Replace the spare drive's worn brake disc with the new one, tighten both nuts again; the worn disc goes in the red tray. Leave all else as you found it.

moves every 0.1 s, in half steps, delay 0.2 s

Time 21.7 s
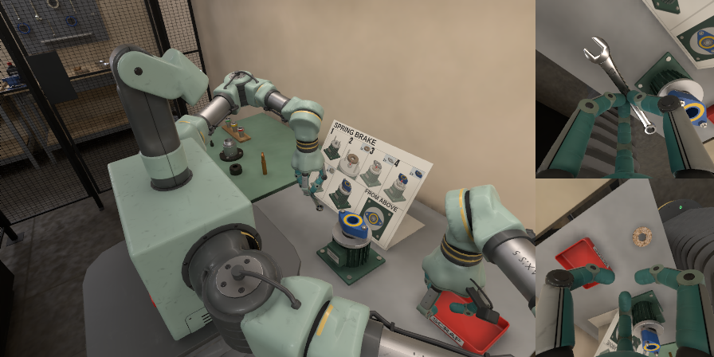C534 R568640335500600500412500547030t500477632i520512633m480512633e563580265 L517637431500600503599499514001t500512645i504495645m494496646e470571482

L521496429501580503500
L521496429502580501500
L521498429502578501500
L521498429502578501500
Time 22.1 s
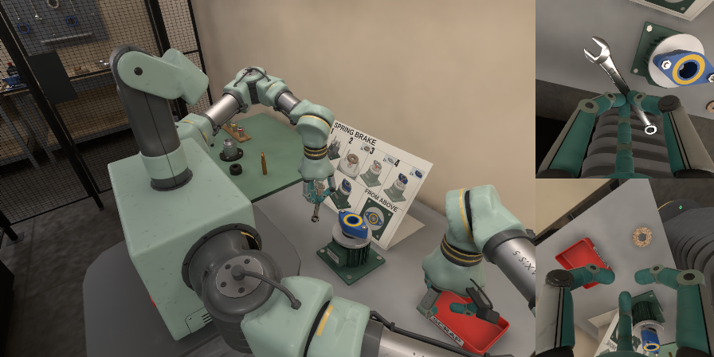C534 R568640335500600500412500547030t500477632i520512633m480512633e563580265 L521636419500600503595501468001t500512645i504495645m494496646e480567475

L520498428501578503500
L521496429501580503500
L521496429501578503500
L519500432501574503500
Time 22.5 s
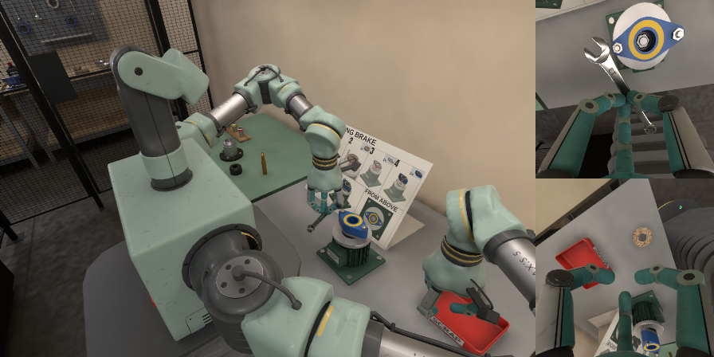C534 R568640335500600500412499547030t500477632i520512633m480512633e563580264 L525636407500600504571503430001t500512645i504495645m494496646e490564466

L518504439499568502500
L511512458499550502500
L505516475500530500500
L499514490
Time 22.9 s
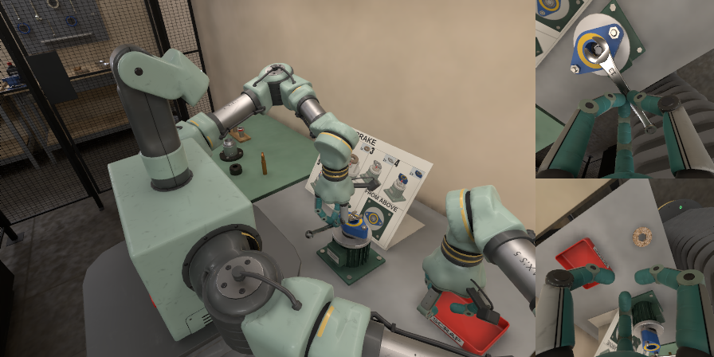C534 R568640335500600500412499547030t500477632i520512633m480512633e563580265 L529637395501600504532504405001t500512645i504495645m494496646e500562454

hold
hold
hold
hold
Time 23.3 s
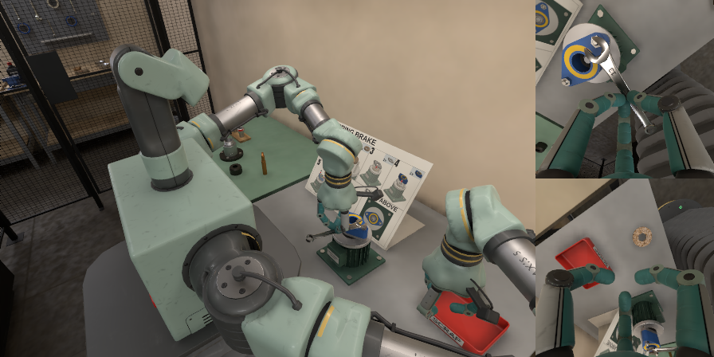C534 R568640335500600500412499547030t500477632i520512633m480512633e563580265 L530639394501600505527504404001t500512645i504495645m494496646e501563453

L497498501500502500500
L496498500498502499500
L490502501488504493500
L484506500479506488500
L482510499479506488500
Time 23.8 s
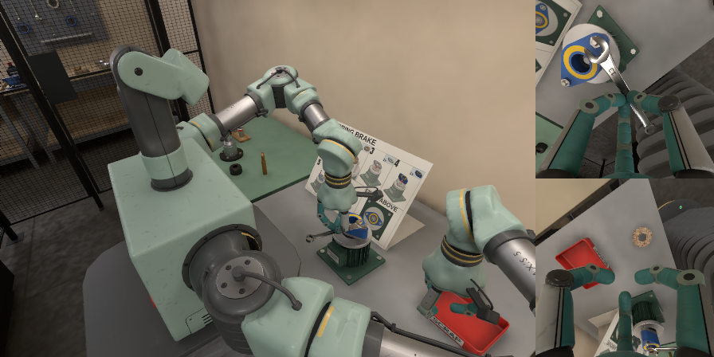C534 R568640335500600500412499547030t500477632i520512633m480512633e563580265 L530639393502600503526503403001t500512645i504495645m494496646e501564454

L483512497
L489516498
L495518497
L497516498
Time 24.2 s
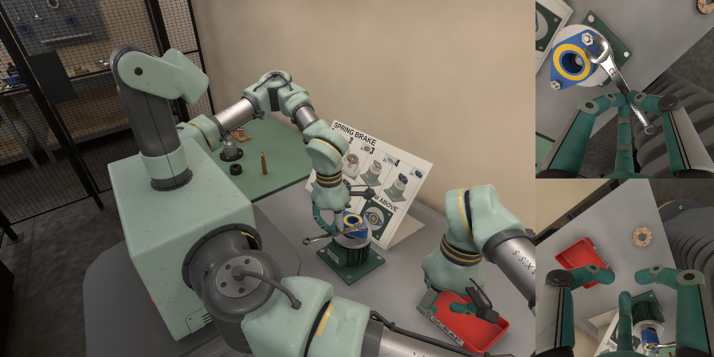C534 R568640335500600500412500547030t500477632i520512633m480512633e563580265 L527641393507600494523493403001t500512645i504495645m494496646e498568460

L498512499
hold
hold
L496498502
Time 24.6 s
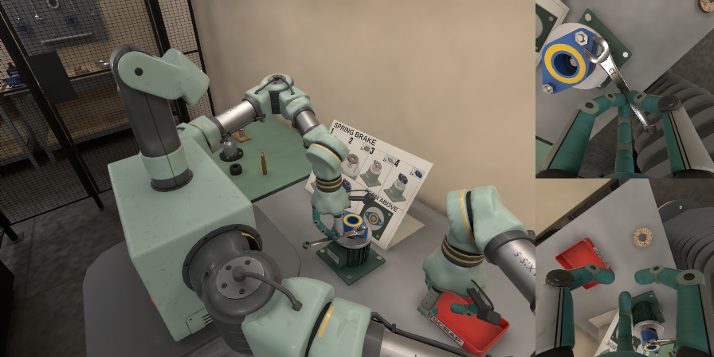C534 R568640335499600500412499547030t500477632i520512633m480512633e563580265 L528644392507600494523493403001t500512645i504495645m494496646e498570460

hold
hold
hold
hold
hold
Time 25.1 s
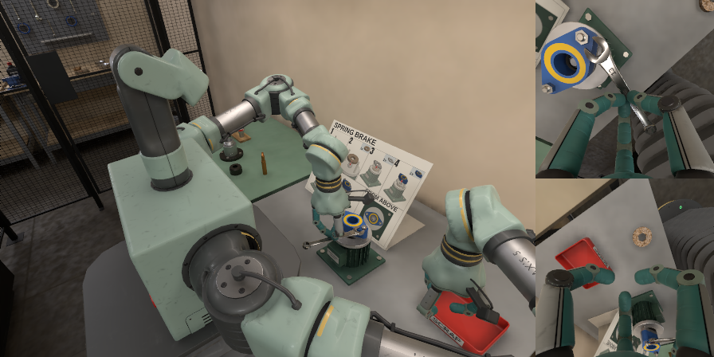C534 R568640335500600500412499547030t500477632i520512633m480512633e563580265 L528644393507600494523493403001t500512645i504495645m494496646e498570460

L496498502
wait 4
L497496501501500498500
hold
L499496502
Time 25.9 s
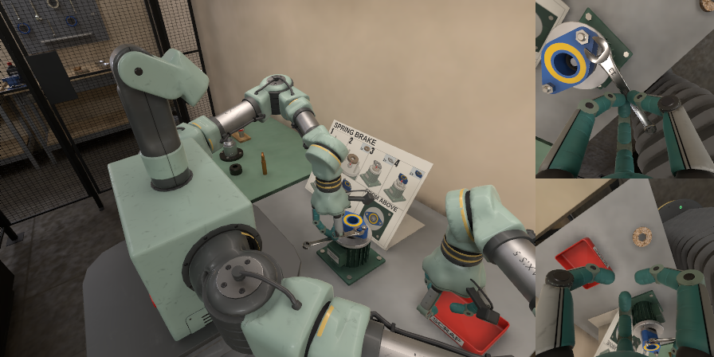C534 R568640335500600500412499547030t500477632i520512633m480512633e563580265 L528644393507600494523493403001t500512645i504495645m494496646e498570460

L499496502501500498500
hold
L499496502
L501496503
L502498504
L504498505
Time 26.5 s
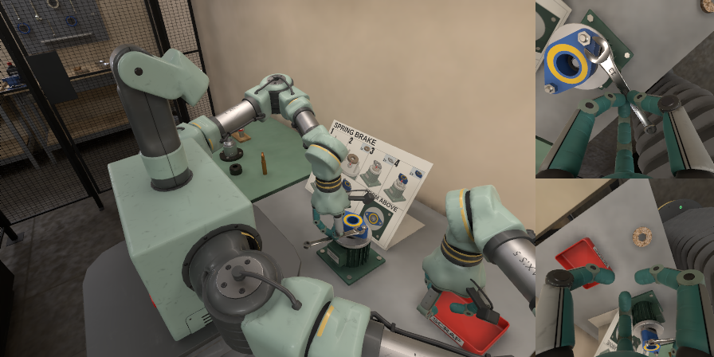C534 R568640335500600500412499547030t500477632i520512633m480512633e563580265 L528644393508600495523493403001t500512645i504495645m494496646e498570460

L504498505
L506496506
L508496507
L508496507
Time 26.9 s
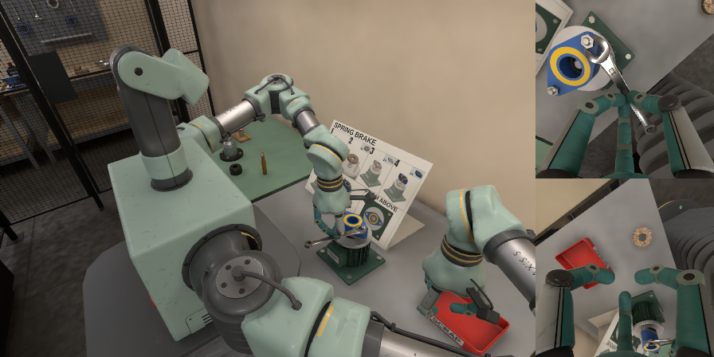C534 R568640335500600500412499547030t500477632i520512633m480512633e563580265 L529644394508600495523493403001t500512645i504495645m494496646e498570460

L508498507
hold
hold
hold
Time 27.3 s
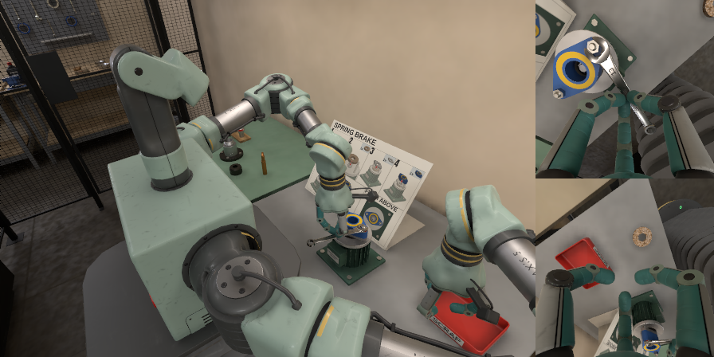C534 R568640335500600500412499547030t500477632i520512633m480512633e563580265 L531644395508600495523493403001t500512645i504495645m494496646e498570460

hold
L499496495500490500500
L500496488500480500500
L501496482500472500500
L502498480500470500500
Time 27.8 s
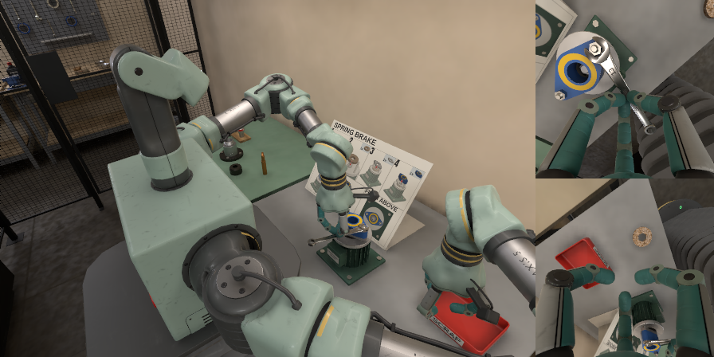C534 R568640335500600500412499547030t500477632i520512633m480512633e563580265 L531644395508600495524493403001t500512645i504495645m494496646e498570460

L505498480500470500500i474518476
L507498476501468498500
L511496474499464497500
L513496470499458497500
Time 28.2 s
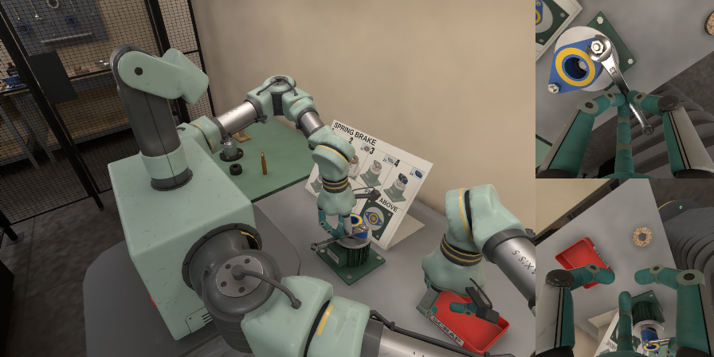C534 R568640335500600500412500547030t500477632i520512633m480512633e563580265 L532644392508600497542494409002t500512645i504495645m495495646e501571456

L517498471498452499500
L520498470498450499500
L521498473498448499500
L522496476498448499500
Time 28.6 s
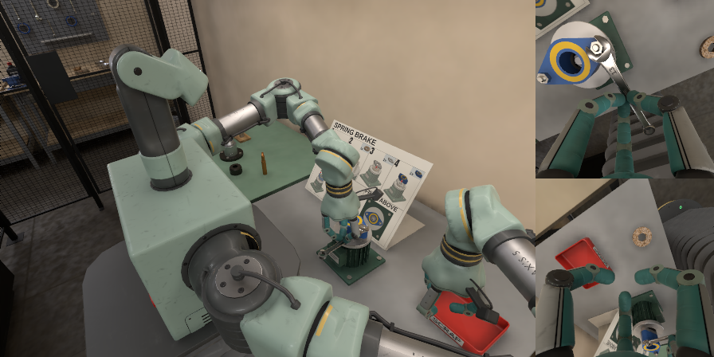C534 R568640335500600500412499547030t500477632i520512633m480512633e563580265 L534644388509600499559494419001t500512645i504495645m494495646e503572453

L521496480500450500500
L523496481500450500500
L524498484501450498500
L525498485501450498500
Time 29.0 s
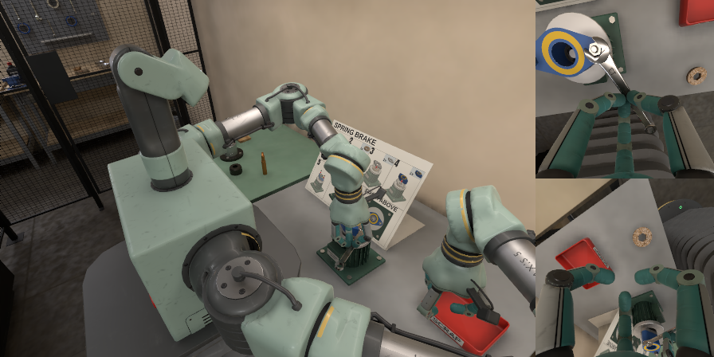C534 R568640335500600500412499547030t500477632i520512633m480512633e563580265 L538644384509600501580494440001t500512645i504495645m494496646e507573448

L526498488501450498500
L528496489500452500500
L528496491498452499500
L526496495498454499500
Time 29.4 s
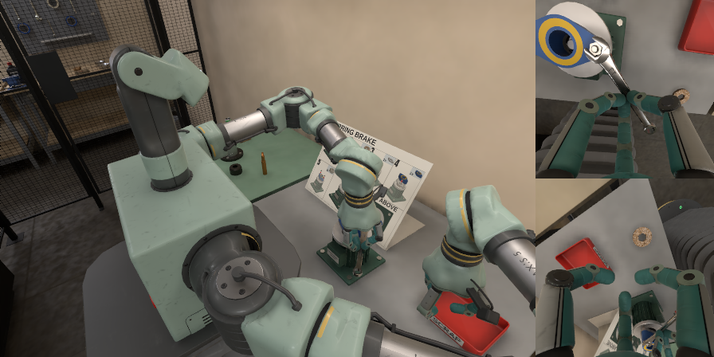C534 R568640335500600500412499547030t500477632i520512633m480512633e563580265 L543644381508600504595494469001t500512645i504495645m494496646e511575441

L514498497501472498500
L501498498501492498500
L494498499
L493496496500506500500
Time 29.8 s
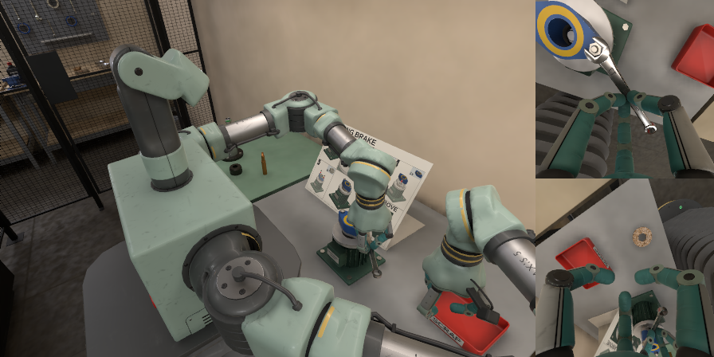C534 R568640335500600500412499547030t500477632i520512633m480512633e563580265 L547644380507600506599494491001t500512645i504495645m494496646e512576439

L496496491
L499496486
L500498481
L500498481
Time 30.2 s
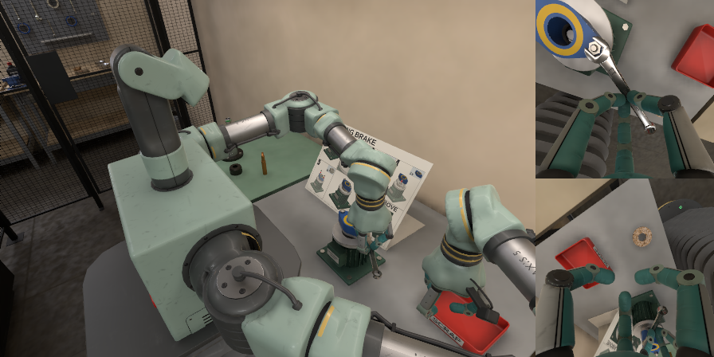C534 R568640335500600500412500547030t500477632i520512633m480512633e563580265 L547644379507600506599494489001t500512645i504495645m494496646e512576438

L499498486
L499496490
L499486495
L494476499498502499500
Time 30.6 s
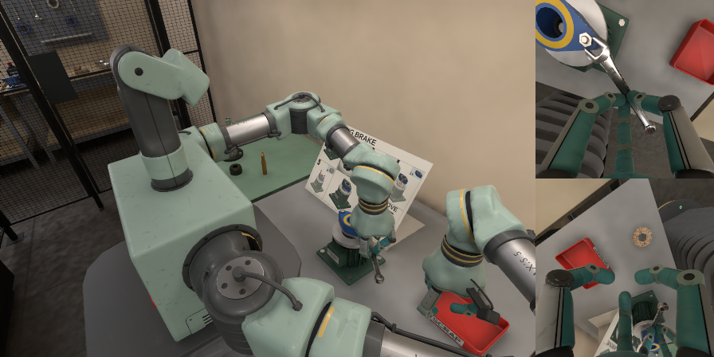C534 R568640335500600500412499547030t500477632i520512633m480512633e563580265 L547644376507600506599494489001t500512645i504495645m494496646e513576436

L483468513498516499500
L467470532499532502500
L452478553499550502500
L442488566499562502500
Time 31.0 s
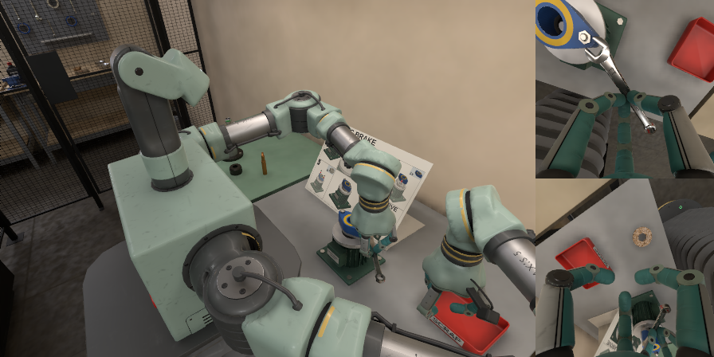C534 R568640335500600500412499547030t500477632i520512633m480512633e563580265 L546641376507600505599493485001t500512645i504495645m494496646e512573438

L438494573499568502500
L435496573499570502500
L435498573501570503500
L435498571500570500500
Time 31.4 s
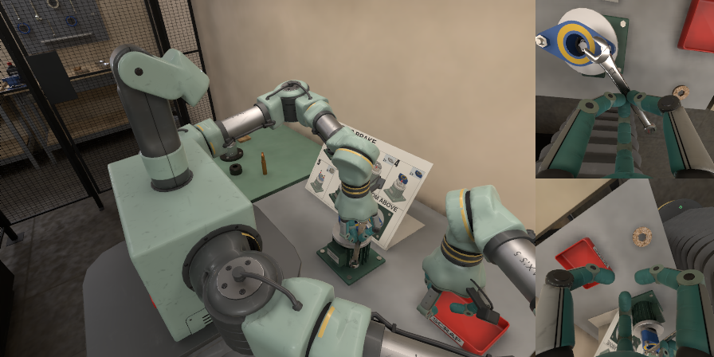C534 R568640335500600500412499547030t500477632i520512633m480512633e563580265 L539639385508600502590494456001t500512645i504495645m494496646e507571448

L436498572500570500500
L436498572500570500500
L436498572500568500500
L438498568498564499500
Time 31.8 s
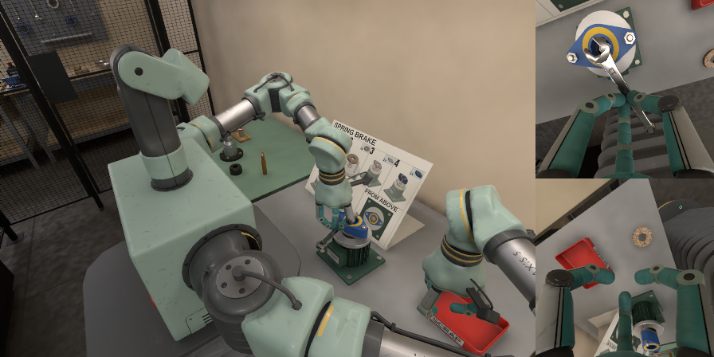C534 R568640335500600500412499547030t500477632i520512633m480512633e563580265 L529639397508600499565494424001t500512645i504495645m494496646e496568461

L451496555498552499500
L463500539498538499500
L479506520
L489514507
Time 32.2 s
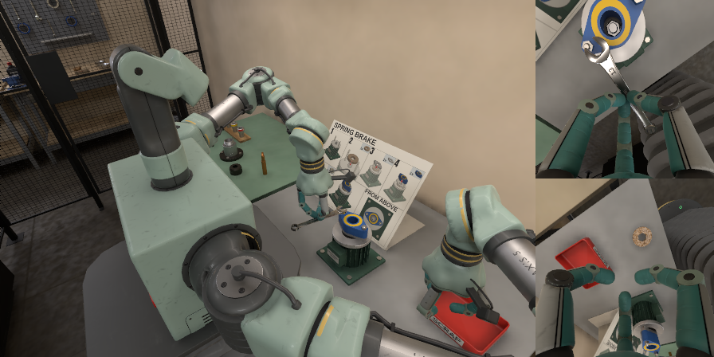C534 R568640335500600500412499547030t500477632i520512633m480512633e563580264 L518639409508600495530493405001t500512645i504495645m494496646e482566474

L495518501502502501500
L496520500
L497516501
L499512502
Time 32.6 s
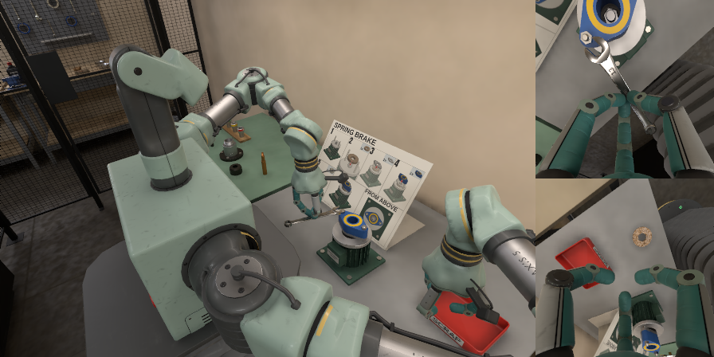C534 R568640335500600500412499547030t500477632i520512633m480512633e563580264 L517641411507600495524493403001t500512645i504495645m494496646e481567475

hold
hold
hold
hold
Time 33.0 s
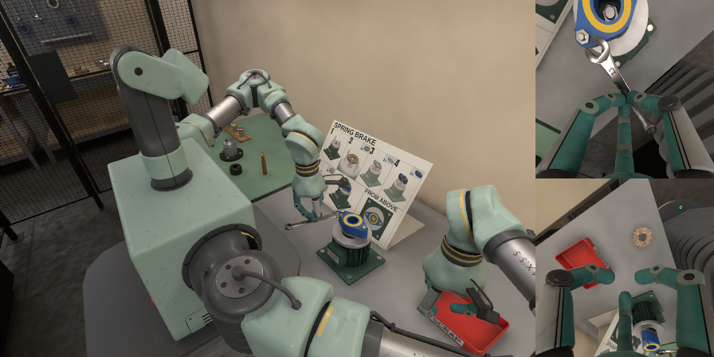C534 R568640335500600500412499547030t500477632i520512633m480512633e563580264 L517644411507600495524494403001t500512645i504495645m494496646e482569474

L497498501499500497500
L497498501499500495500
L498498503497500493500
hold
hold
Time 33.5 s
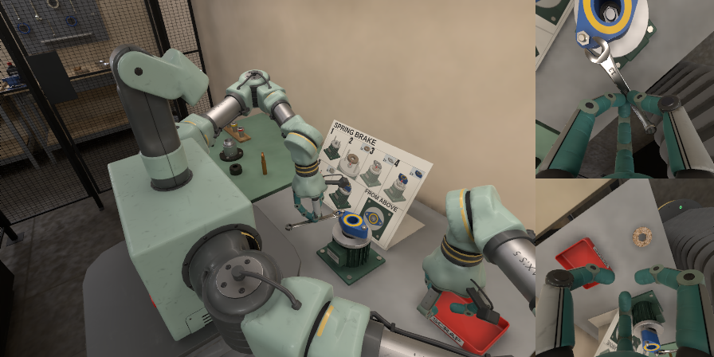C534 R568640335500600500412499547030t500477632i520512633m480512633e563580264 L517644411509599495524493403001t500512645i504495645m494496646e481570475

L500498500
L502498501
L503498502
L502496504
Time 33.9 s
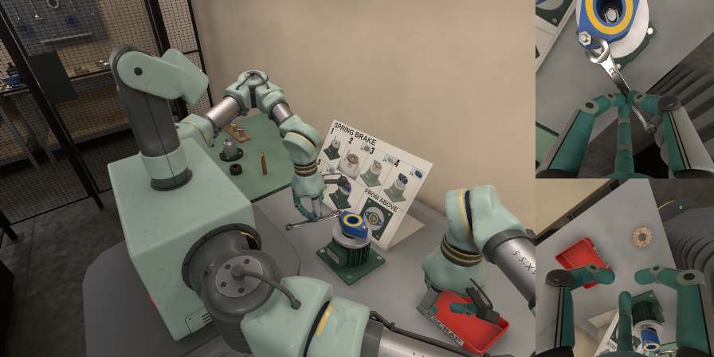C534 R568640335500600500412499547030t500477632i520512633m480512633e563580264 L517644411510599494524492403001t500512645i504495645m494496646e480570476

L504496505
L504496505
L506498506
L508498507
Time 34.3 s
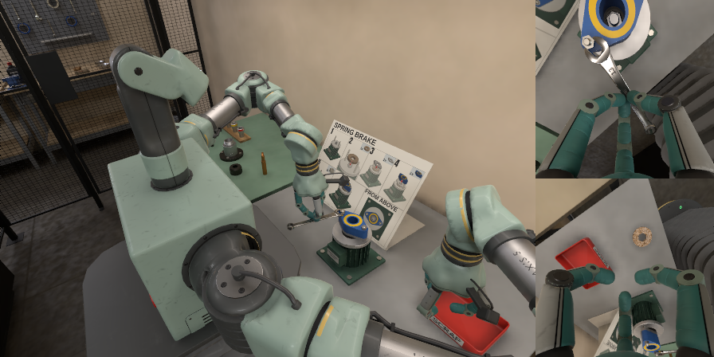C534 R568640335500600500412499547030t500477632i520512633m480512633e563580264 L519644412510599494524492403001t500512645i504495645m494496646e481570476

L508498507
L506498506
hold
hold
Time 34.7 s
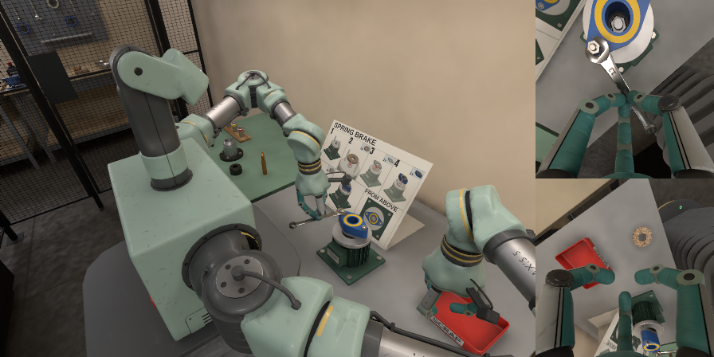C534 R568640335500600500412499547030t500477632i520512633m480512633e563580264 L520644413510599494524492403001t500512645i504495645m494496646e480570476

hold
L499496495500492500500
L500496488500482500500
L501496482500474500500
L502498480500470500500
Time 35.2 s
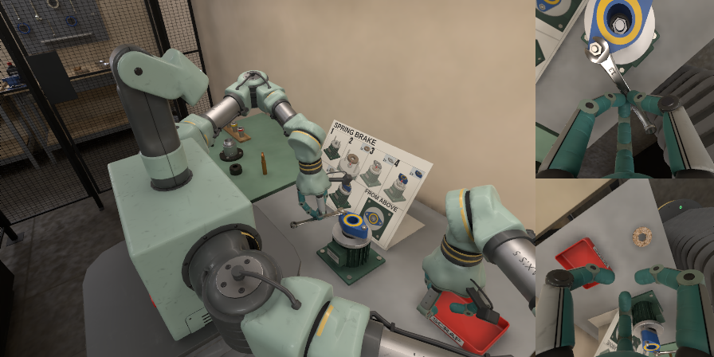C534 R568640335500600500412499547030t500477632i520512633m480512633e563580264 L521644413510599494525492403001t500512645i504495645m494496646e481570476

L503498479499470497500
L507498476499468497500
L510496471499462497500
L514496469500456500500
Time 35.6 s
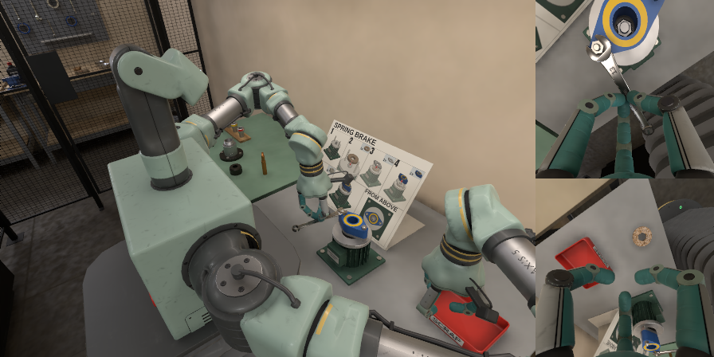C534 R568640335500600500412500547030t500477632i520512633m480512633e563580265 L521644410511599496541492409001t500512645i504495645m495495646e484571473

L517496468498452499500
L520496470498450499500
L521498473498450499500
L522496476500450500500
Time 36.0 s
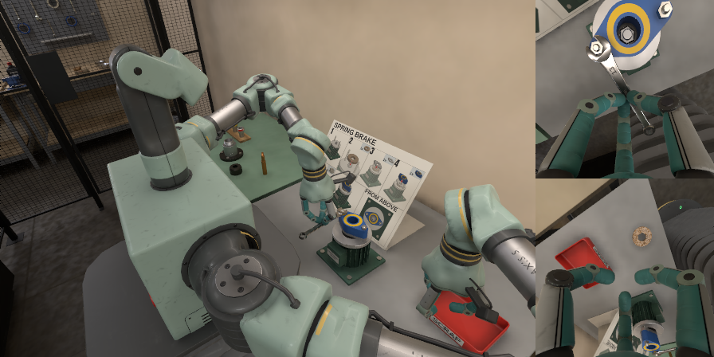C534 R568640335500600500412500547030t500477632i520512633m480512633e563580265 L524644406511599499562492422001t500512645i504495645m494496646e490572469

L522496478500450500500
L524498479500450500500
L525498482498450499500
L525498485499450497500
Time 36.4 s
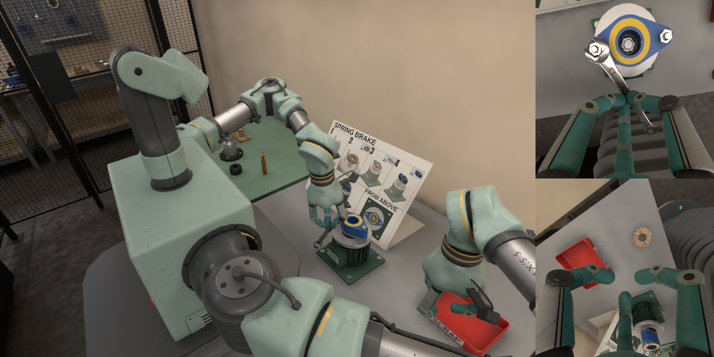C534 R568640335500600500412499547030t500477632i520512633m480512633e563580265 L528644402511599502582492443001t500512645i504495645m494496646e495574464

L527496486501450498500
L528498489500452500500
L528498491500452500500
L526498495500454500500
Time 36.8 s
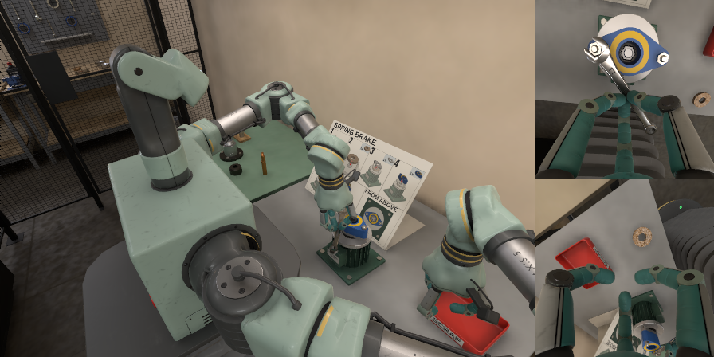C534 R568640335500600500412499547030t500477632i520512633m480512633e563580265 L532644399511599505594491466001t500512645i504495645m494496646e498575460

L514496497501472498500
L501496498500492500500
L494496499498506499500
L493496496
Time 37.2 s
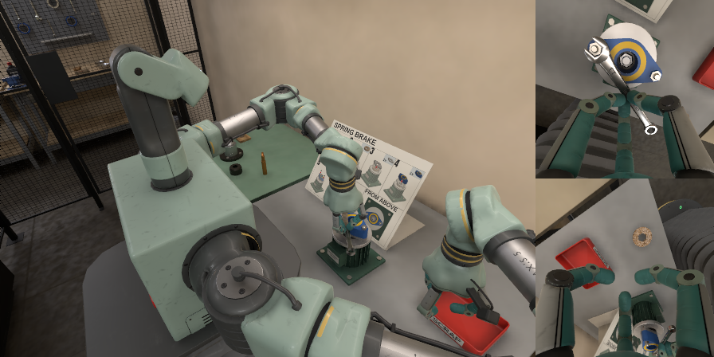C534 R568640335500600500412499547030t500477632i520512633m480512633e563580265 L537644398509599507599492491001t500512645i504495645m494496646e502577456

L496498491
L499498486
L501498482
L501498482
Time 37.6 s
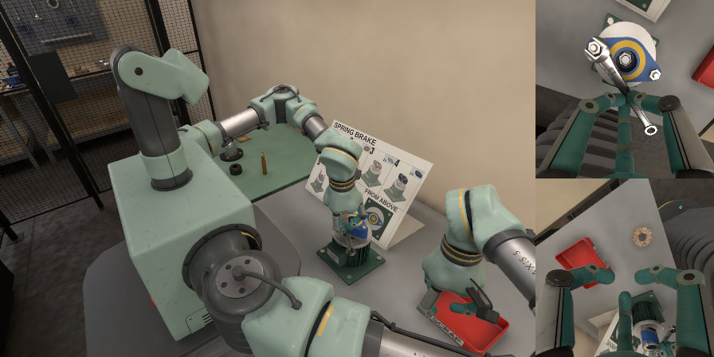C534 R568640335500600500412500547030t500477632i520512633m480512633e563580265 L536644397509599507599492489001t500512645i504495645m494496646e501577456

L499496486
L498496492
L498496496
hold
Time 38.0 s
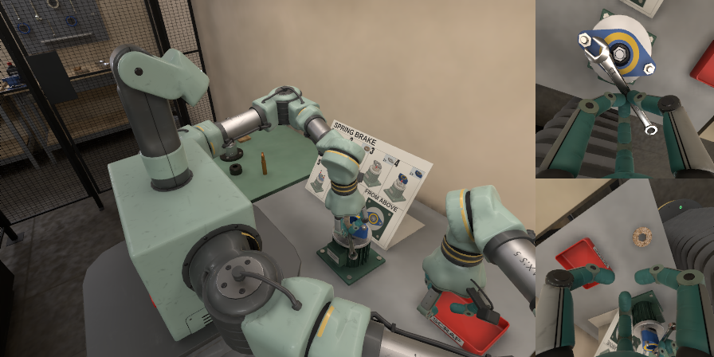C534 R568640335500600500412499547030t500477632i520512633m480512633e563580265 L537644394509599507599492488001t500512645i504495645m494496646e503577454

hold
L497486498
L495474501500496500500
L488464516500484500500
L479466539498468499500
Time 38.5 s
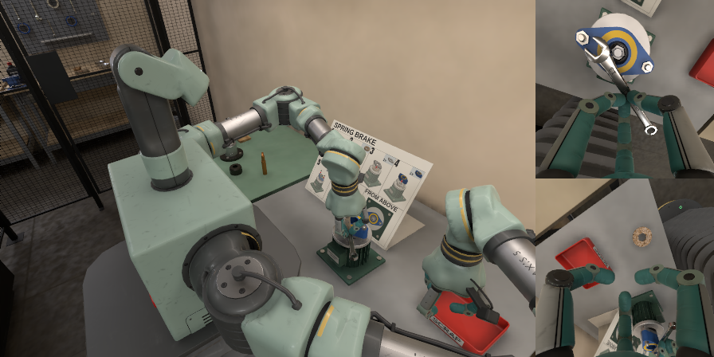C534 R568640335500600500412499547030t500477632i520512633m480512633e563580265 L537643393509599507599492489001t500512645i504495645m494496646e504576453

L468476569494450499500
L460486590492436498500
L455494603492426498500
L453498607492422498500
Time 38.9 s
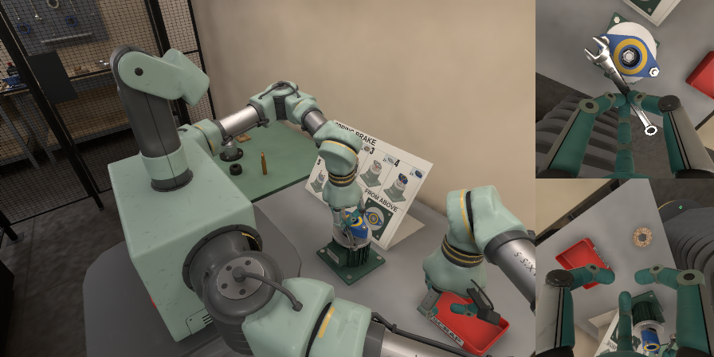C534 R568640335500600500412499547030t500477632i520512633m480512633e563580265 L534638400508599506599491508001t500512645i504495645m494496646e497575462

L452498604492422498500
L452500604493422500500
L453500602493422500500
L455504603493422500500
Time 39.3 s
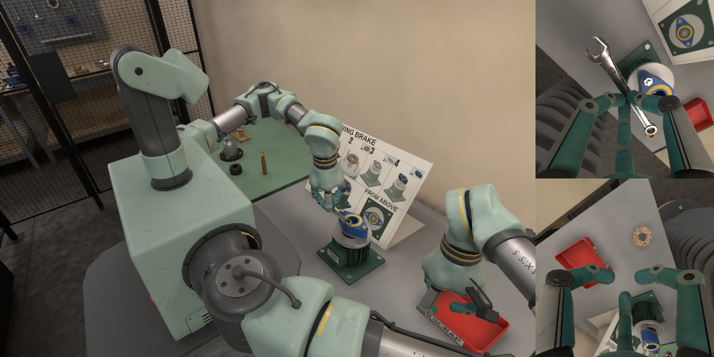C534 R568640335500600500412499547030t500477632i520512633m480512633e563580264 L526638418507600505586491550001t500512645i504495645m494496646e482579475

L454512601494422499500
L456522597496422500500
L456536593495422501500
L460546590495422501500
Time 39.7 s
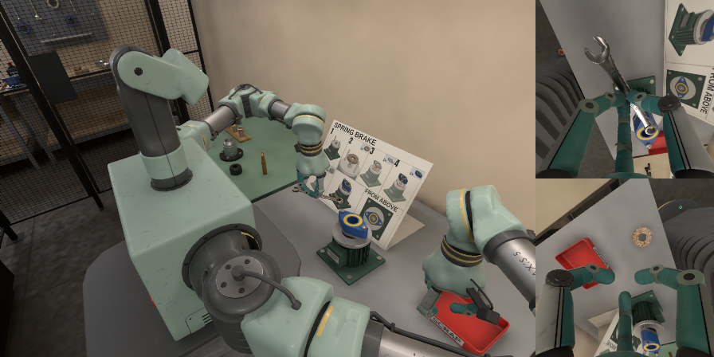C534 R568640335500600500412499547030t500477632i520512633m480512633e563580264 L519640435506600503555494583001t500512645i504495645m494496646e466583485

L462556587495422501500
L463562582497422501500
L464568581497422501500
L464568581497422501500
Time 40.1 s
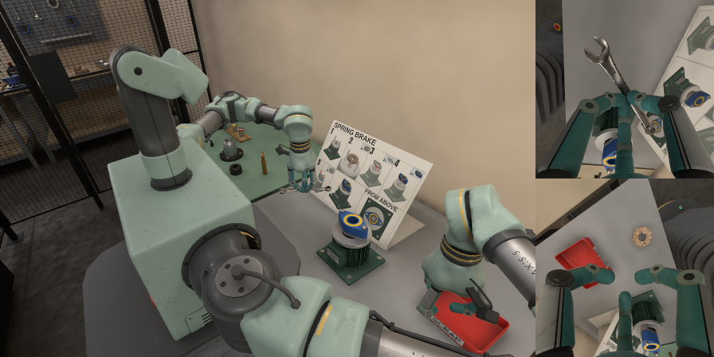C534 R568640335500600500412499547030t500477632i520512633m480512633e563580264 L514646448504600502518497598001t500512645i504495645m494496646e455589489

L464570581497422501500
L464570581497422501500
L463570578497422501500
L465570575498426503500
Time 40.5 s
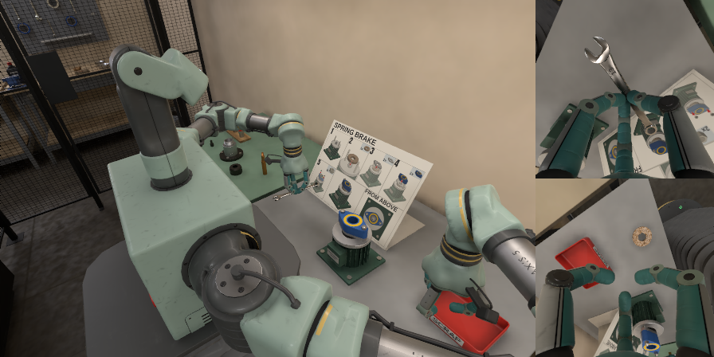C534 R568640335500600500412499547030t500477632i520512633m480512633e563580264 L508658462502600501473499596001t500512645i504495645m494496646e443597491

L473570561499442502500
L480568542499460502500
L489558522500478500500
L494550506
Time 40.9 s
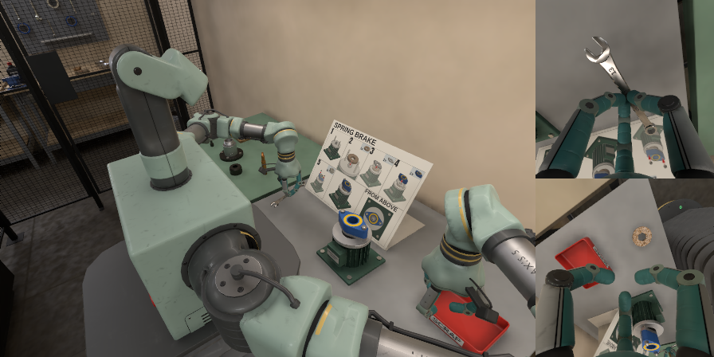C534 R568639335500600500412500547030t500477632i520512633m480512633e563580264 L502672476500600500433500574001t500512645i504495645m494496646e433605491

L498540499
L499532497
L498518499
L498508499
